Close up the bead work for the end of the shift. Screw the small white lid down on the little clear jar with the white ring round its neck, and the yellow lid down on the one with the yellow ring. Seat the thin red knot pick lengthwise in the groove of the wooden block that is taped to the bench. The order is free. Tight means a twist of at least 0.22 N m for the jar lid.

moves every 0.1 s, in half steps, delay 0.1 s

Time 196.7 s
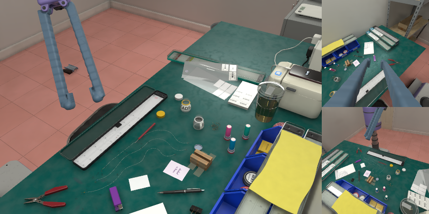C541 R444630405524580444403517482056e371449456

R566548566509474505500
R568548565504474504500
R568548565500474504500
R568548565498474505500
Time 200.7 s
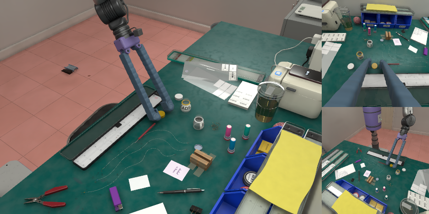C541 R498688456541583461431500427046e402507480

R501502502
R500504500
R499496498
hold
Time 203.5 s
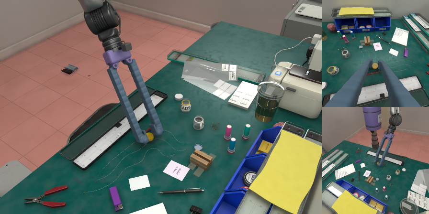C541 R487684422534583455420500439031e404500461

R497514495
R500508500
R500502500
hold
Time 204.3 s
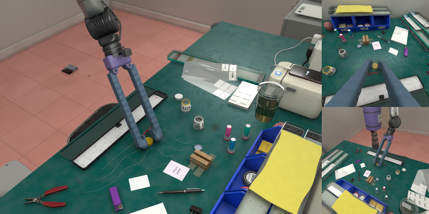C541 R487688420534583455420500440031e405503461

hold
hold
hold
hold
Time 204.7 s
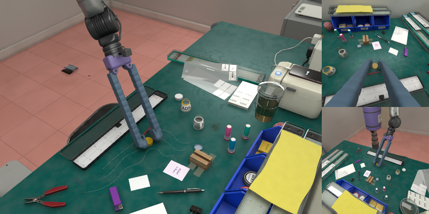C541 R487688420534583455420500440031e405503461

hold
hold
hold
hold
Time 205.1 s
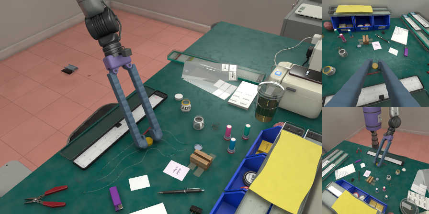C541 R487688420534583455420500440031e405503461

R499498498502500499511
hold
hold
R500498500
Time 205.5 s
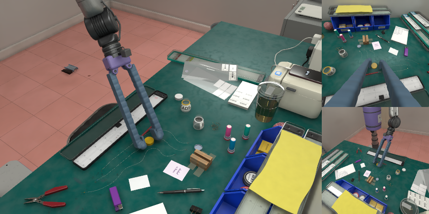C541 R487688420534583455420500440042e405503460

hold
R500488500499502498500
R500472500503508496540
R498466501511530490540
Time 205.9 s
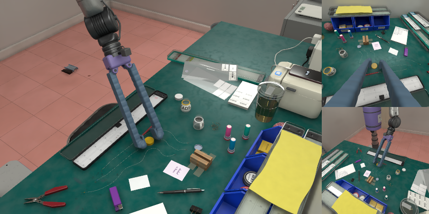C541 R487688420534582455419501441042e405503461

R497472499520554481540
R498480505523568475524
R497482508525574474500
R495484512526576476500
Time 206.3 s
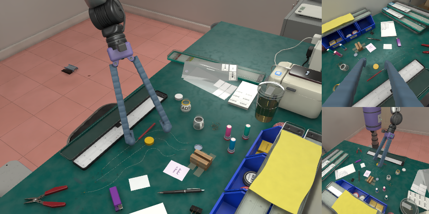C541 R487682421528585454404521481101e404499461

R495488513526576476500
R496490515526576476500
R495492518527576478500
R495494518528578480500
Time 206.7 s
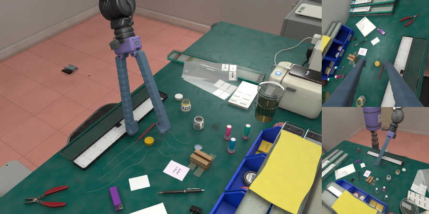C541 R486680424520588458413535533101e403498459

R495496518529578481500
R496496520528576484500
R497498517529576486500
R495500518528576488500
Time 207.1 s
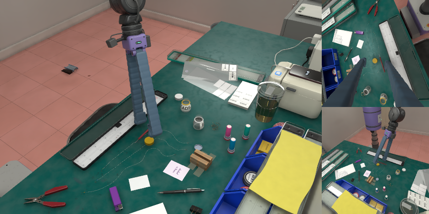C541 R485679428511594467454534582101e404498455

R495500518529576490500
R495502518530578492500
R495504516529578495500
R495506513528574497500
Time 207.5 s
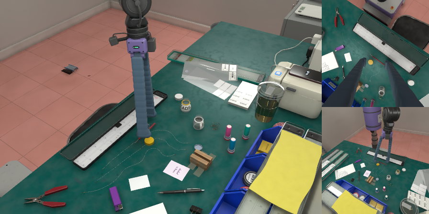C541 R484680433503599485519514597101e405498447

R497508513526566498500
R497512508518544500500
R497518504510518502500
R499518503504504500500
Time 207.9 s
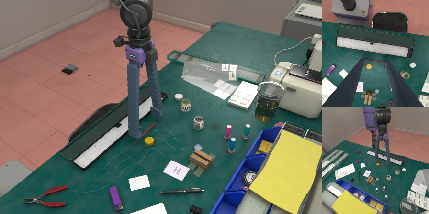C541 R484683435500600499557500582101e406501438

R500510500
hold
hold
hold
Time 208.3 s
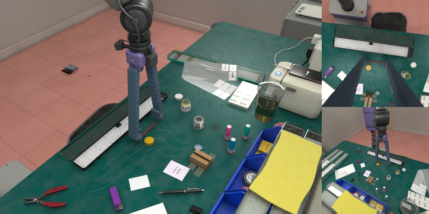C541 R484685436500600501558499582101e407503437

R498504501500498500500
R499512503
R499516503498498501500
R500512500
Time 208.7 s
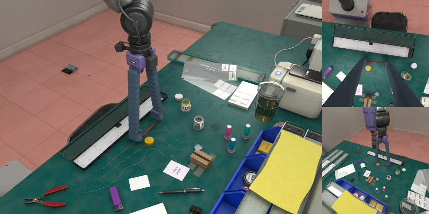C541 R484687436500600500557500582101e407504437

R500508500
R497506499
R497506499
R498506501
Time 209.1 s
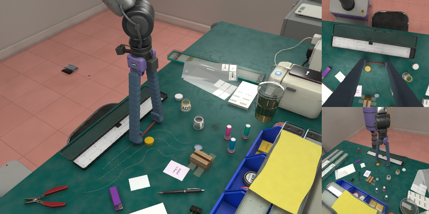C541 R484689436500600500557500582101e408507438

R500510500
R497512499
R493512495
R490510489
